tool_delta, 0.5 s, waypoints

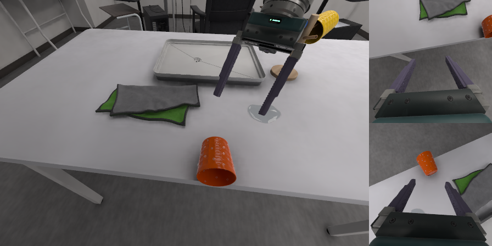R 105 191 221, -35 80 -50, -79 3 61, 80. L -243 161 45, 12 83 54, 98 0 -20, 80. Camera 298, 0 76 65, 100 0 0

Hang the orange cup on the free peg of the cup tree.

R534506546534505452500 L500500500500500500500
